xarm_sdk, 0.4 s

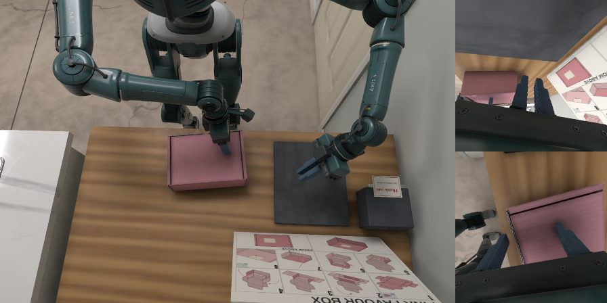R 400 147 82, 14 17 -98, 98 9 16, 80. L 509 365 108, 32 -58 -75, 95 17 27, 12. Base. Camera 724 187 920, -32 -4 -95, -5 100 -3
right.set_servo_cartesian([399.6, 146.8, 81.7, 170.9, -8.7, 96.9])
right.set_gripper_position(619)
left.set_servo_cartesian([508.5, 365.1, 107.9, 159.8, 37.1, 87.5])
left.set_gripper_position(92)
base.move(0.0, 0.0, 0.0)

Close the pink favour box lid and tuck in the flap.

right.set_servo_cartesian([402.9, 140.7, 109.6, 174.4, -9.6, 92.1])
right.set_gripper_position(597)
left.set_servo_cartesian([480.7, 462.1, 124.4, 149.0, 22.4, 87.3])
left.set_gripper_position(146)
base.move(0.1, 0.0, 0.0)
